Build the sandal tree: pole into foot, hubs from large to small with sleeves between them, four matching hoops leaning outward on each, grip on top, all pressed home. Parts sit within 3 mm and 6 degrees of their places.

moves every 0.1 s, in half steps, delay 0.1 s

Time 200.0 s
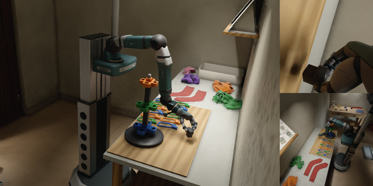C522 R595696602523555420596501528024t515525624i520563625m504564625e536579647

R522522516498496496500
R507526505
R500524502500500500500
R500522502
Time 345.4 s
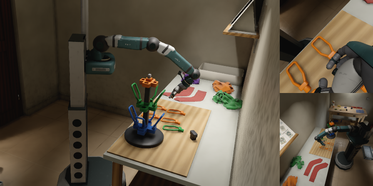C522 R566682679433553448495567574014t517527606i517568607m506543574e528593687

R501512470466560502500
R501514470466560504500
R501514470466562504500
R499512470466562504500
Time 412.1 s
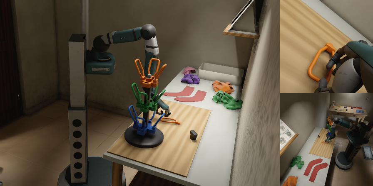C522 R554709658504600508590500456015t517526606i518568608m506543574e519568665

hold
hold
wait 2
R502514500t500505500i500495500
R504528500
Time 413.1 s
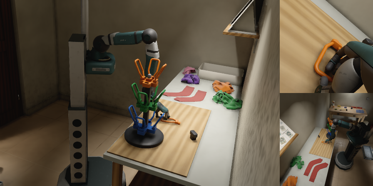C522 R554715658504600508590500456006t517531606i518561608m506543574e521575664

Rt500503500i501495500
Rt500504500i500495500
Rt500504500i500495500
Rt500499499i500499499
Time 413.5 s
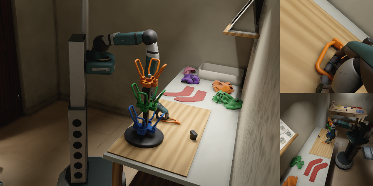C522 R554715658504600508590500456001t517534607i519556609m506543574e521575664

Rt501501499i501498498m500500499
Rt501502498i501497497m500500497
Rt501504498
Ri500496499m500500497
Rt500503499m500500497
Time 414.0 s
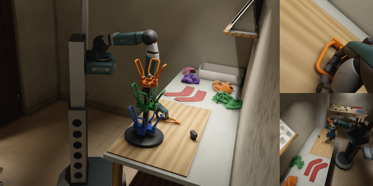C522 R554715658504600508590500456000t518535606i519555607m507543571e521575664

Rm500500497
Rm500500497
R500498500500500504500
R502490500502494516500m500500497
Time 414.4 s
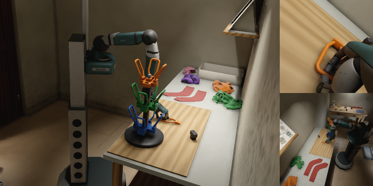C522 R554715658503600508590501456000t518535606i519554608m507543568e521575664

R504480500503488530500
R508472499511492545500
R510466497520500558500m500501499
R511456495525508562500
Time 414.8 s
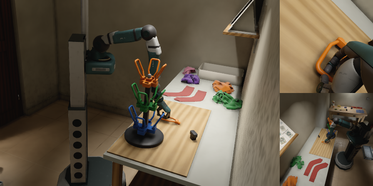C522 R554710658471595516587533462000t518535606i519554608m507544565e518566666

R517446492522510558500
R525436489514508539500
R533432486506504517500
R542436483
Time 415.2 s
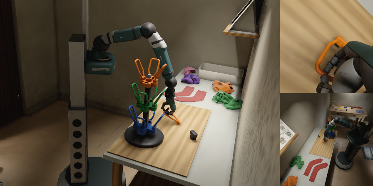C522 R558696656447580528571560463000t518535606i519554609m507544565e517563666

R548444481
R546456481
R540468484
R523482489
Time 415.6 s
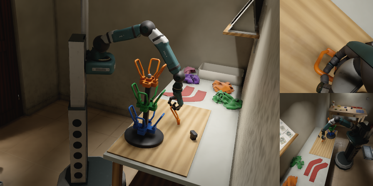C522 R568686652447580528571560463000t518535606i519555609m507544565e517562666

hold
R500500500
hold
hold
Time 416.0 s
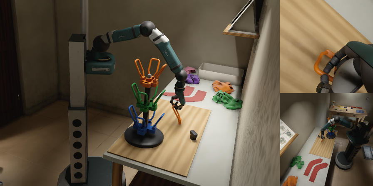C522 R569685652447580528571560463000t518535606i519555609m507544565e517562665

hold
R500502500i501496497
hold
hold
hold
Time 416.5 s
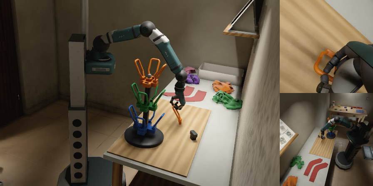C522 R569686652447580528571560463000t518535606i519555609m507544565e517563665

Rt499504498i501494496m500500499
R500496500i501493495
R500482498t500506498i502492495m500501498
R499466492500498498500
R497446472497490494500
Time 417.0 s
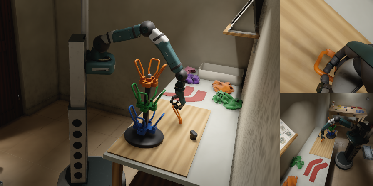C522 R569683651447580528571560463000t518535606i519554608m507545563e515560665

R493434452497484492500
R493428434495482492500
R494426426495478494500
R494428422496478498500
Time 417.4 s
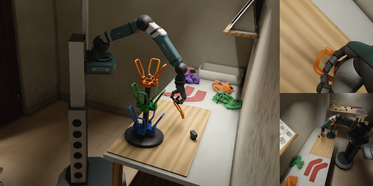C522 R568669640449584519578555470000t518535606i520554608m507545563e508551662

R491432420498478500500
R489432419498476502500
R487434419498476502500
R483434419500476504500
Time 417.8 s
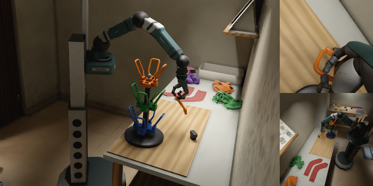C522 R566653622446584508582555484000t518535606i520554608m507545563e503548656

R479436420501476506500
R475436420501476506500
R471438421503474506500
R468438423503474506500
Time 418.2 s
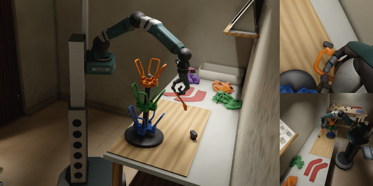C522 R561639604442582498582558499000t518535606i520554608m507545563e500549650

R464438423505474506500
R458438426505472506500
R454440429505472506500
R448438433507470505500
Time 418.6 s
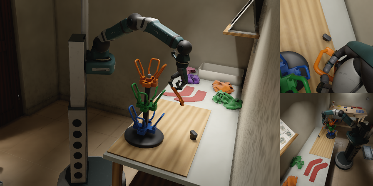C522 R552625587441579488578561517000t518535606i520554608m507545563e496552642

R445438436507468505500
R439440440506468503500
R434442445508468503500
R427440454508464501500
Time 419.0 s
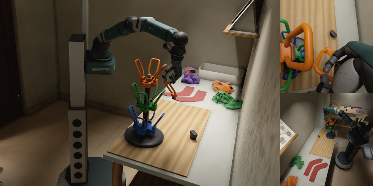C522 R539612572442579477569561538000t518535606i520554608m507545563e491554636

R421442462508462499500
R417442473506460499500
R412444483506458497500
R412452502504456496500
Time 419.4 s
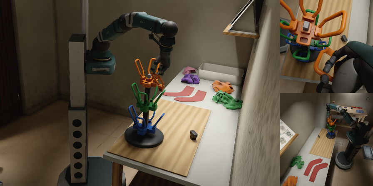C522 R522599564451580466555559560000t518535606i520554608m507545563e481545636

R417462517501458494500
R441476529500466496500
R467492530500478498500
R488500517500488500500
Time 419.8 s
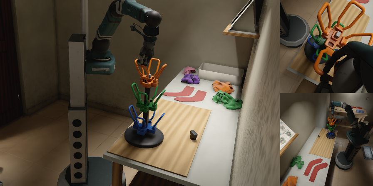C522 R507592567466582454538557573000t518535606i520554608m507545563e471530645

hold
R500500500
hold
R502502500500502500500
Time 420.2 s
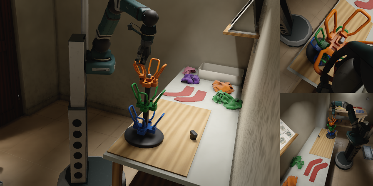C522 R506593568468582453535556575000t518535606i520554608m507545563e470530646

R513512493500504500500
R521524486500506500500
R517534492
R511534505
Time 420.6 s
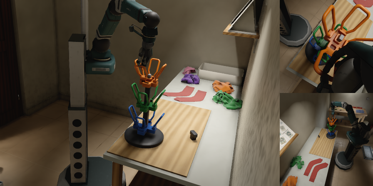C522 R509596567466582454537557573000t518535606i520554608m507545563e472532644

R508516521500500500500
R511494531
R514486533
R511486529
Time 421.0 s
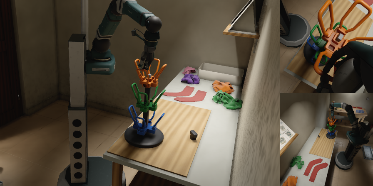C522 R511599571466582454537557573000t517535606i520554609m507545563e473530647

R503478514
R498470500
R500468500
R505470508
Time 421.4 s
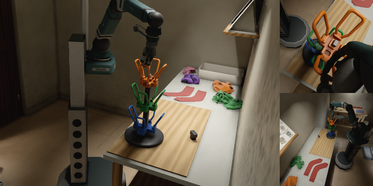C522 R512593574466582454537557573000t517535606i520554608m507545563e472529649

R505482508500500500500t502506498
R500492504
hold
hold
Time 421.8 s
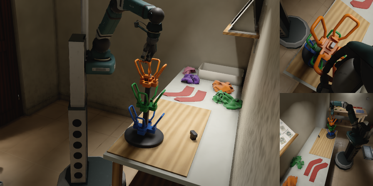C522 R512590575466582454537557573000t518535607i520554608m507545563e472528650

R503508510500496500500
R506514519500492500500
R504510516500492500500
hold
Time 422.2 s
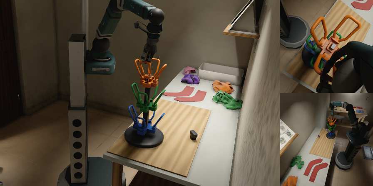C522 R513592578468582453535557575000t518535607i520554608m507545563e472527652

hold
hold
R498504502
R498506502500502500500
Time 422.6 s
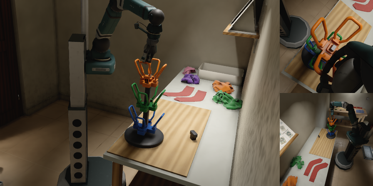C522 R513592578468582452534557575000t518535607i520554608m507545563e472527652

R498508502
R500508500
R500508500
R500508500
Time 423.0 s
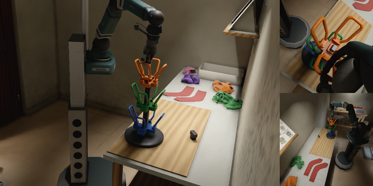C522 R513594578468582453535557575000t518535607i520554608m507545563e472527652

R500508500
R500508500
R500506500
hold
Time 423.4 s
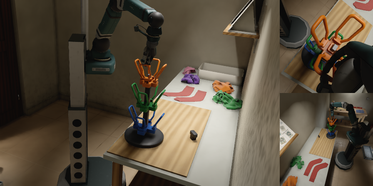C522 R513596578468582453535557575000t518535607i520554608m507545563e472527651

hold
hold
R505500508500498500500
R511502513500496500500
R511508511500496500500
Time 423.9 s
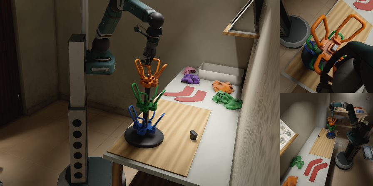C522 R514596579468582452534557575000t518535607i520554608m507545563e472527652

R507514505t501505498i500493496
R502510502
Ri500494496
hold
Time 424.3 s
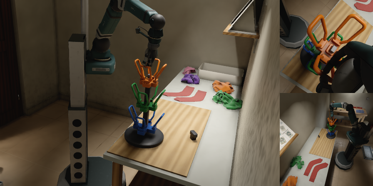C522 R515598580469582452533557575001t518534607i519554608m507545563e472527652

hold
Rt501504498i501496497
Rt500502499i500499499
Rt500499500i500501500
Rt500496500i500503500
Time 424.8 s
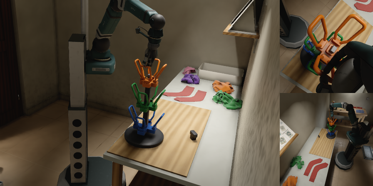C522 R515598580469582452533557575001t518534607i519554608m507545563e472527652

Rt500494500i499505500
Rt499489500i498513500m500499505
Rt499494500m500498507
Rt499499499m500498507
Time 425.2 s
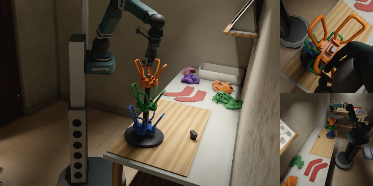C522 R515598580469582452533557575014t518525607i518563608m507544565e472527652

Ri500502499m500500506
Rt500502500m500500505
R500498502
R503482506500498500500
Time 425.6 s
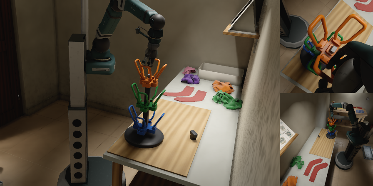C522 R515598580469582452533557575014t517526606i517567607m507543573e472527652

R507464511
R505454510500498500500
R502454504
R500470500
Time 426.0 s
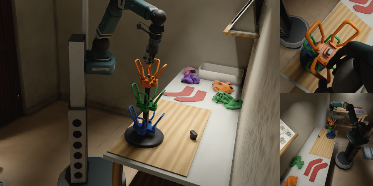C522 R516590582469582451532557576014t517526607i517567607m507543574e472526654

hold
hold
hold
Rt500499501i500502503m500500501
Rt501494509i499509511m499501512
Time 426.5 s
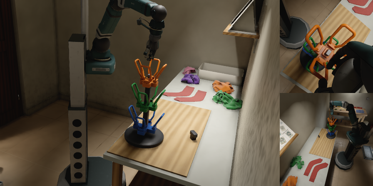C522 R516588582469582452532557576014t517526607i517568608m507543574e472526654

Rt500481516i500523517m498512532
Rt499470515i502530513m498542546
Rt500470508i504524506m499554538
Rt499480501i504512500m500545517
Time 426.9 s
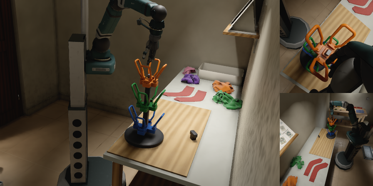C522 R516588582469582452532557576077t517497625i519599625m504578623e472526654

Rt498491499i503507499m500527503
Rt498497499m500513499
hold
hold
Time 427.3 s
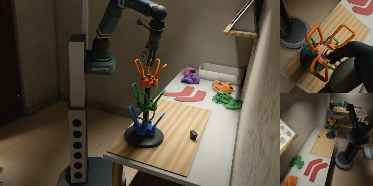C522 R516588582469582452532557576096t515488623i521606624m504606625e472526654

hold
R515492494496504496500t500511501i500484501m500488500
R535484486489510493500
R558480482483518488500t500514501i500487500m500488500
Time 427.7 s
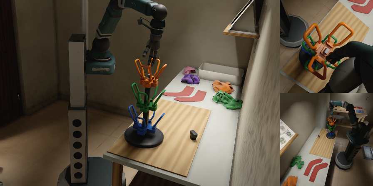C522 R520586580470581450536559573083t515497624i521593625m504597625e473526654

R580480479480522482500t500512500i500488500m500488500
R595492484478524478500t500512500i500487500m500488500
R600512491479522476500t500512500i500494500m500488500
R599532501481518476500t500504500i500495500m500495500
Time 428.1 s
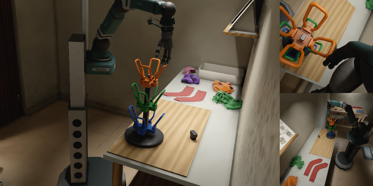C522 R539585576472577443556561555056t515511625i521580625m504583625e479530653

R592548510485514475500t500503500m500495500
R584562517487510477500t500503500
R577574524490506481500
R569580527492504481500i500498500
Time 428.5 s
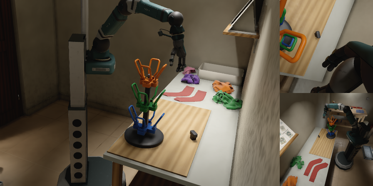C522 R557597579479576438570556545048t515515625i521577625m504578625e485532655

R564584529492504483500t500506499i500495499m500497499
R558588534494502483500t500502500i500499500m500499500
R554590534494502485500t499500500i500502500
R550592535494500485500t500498500
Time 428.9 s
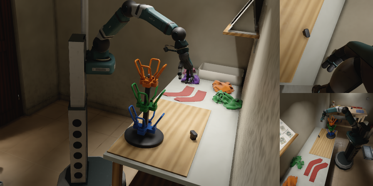C522 R570616585487575435577549540044t515518624i521575625m504577625e490535656

R546594535494500485500
R542594536496500484500
R540596536496500484500
R538598534496500484500
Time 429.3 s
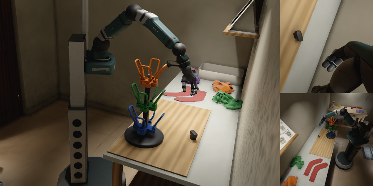C522 R580636591495574433583541538046t515516624i521577625m504577625e497541656

R536598534496500484500
R534598535496500482500
R532598535496500482500
R530600531496500480500
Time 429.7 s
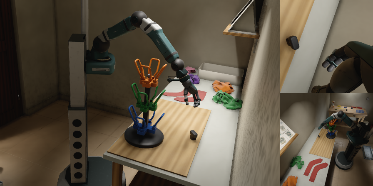C522 R588657598503572431587531537046t515516624i521577625m504577625e505551655

R529600529496502478500
R529600527497502476500
R527602525497504474500
R524602521497504472500
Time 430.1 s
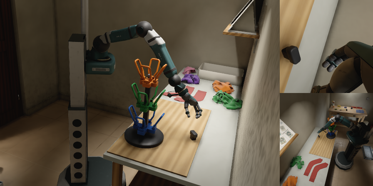C522 R594679603514569429593516534046t515516624i521577625m504577625e513566654

R522596516497504470500
R517576508497504476500
R508552503498504484500
R504526502499502492500
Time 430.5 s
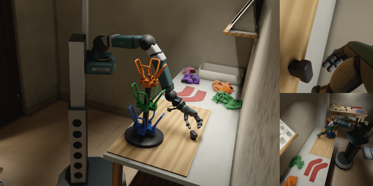C522 R598696605523565427595501531046t515516624i521577625m504577625e518583653

hold
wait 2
R500500500
hold
R500510500t500505500i500495500m500495500
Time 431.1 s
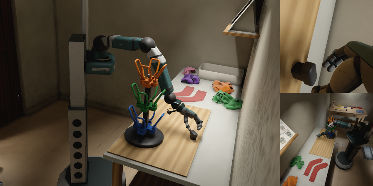C522 R598697605524565427595500531046t515516624i521577625m504577625e518585653

R500528500
R500536500t500505500i500495500m500495500
R500530500t500504500i500496500m500495500
R498518500t500504500i500496500m500495500
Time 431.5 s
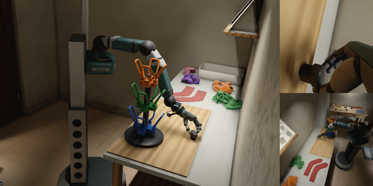C522 R598703605523565427595500531035t515522624i521571625m505571625e518591653

Ri500496500m500495500
R500502500t500504500i500496500m500495500
Rt500504500i500496500m500495500
Rt500499500i500496500m499500500
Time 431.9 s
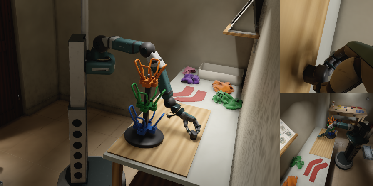C522 R598704605524565427595500531027t515525624i521567625m505566626e518592652

Rt500501500i499500500m500499499
Rt500504499i500499500m500498499
hold
hold
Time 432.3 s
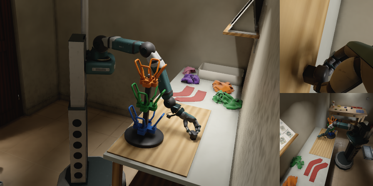C522 R598704605524565427595500531026t515525624i521566626m504566625e519592652

hold
R500500500506502501500
R502498498517508504500
R502498498523514506500
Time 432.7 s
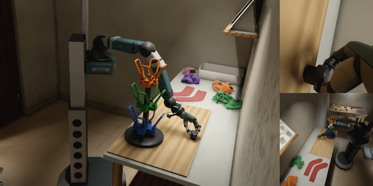C522 R598704605520569430596500528026t515525624i521566626m504566625e518591652

R504498498525514507500
R504498498521512506500
hold
hold
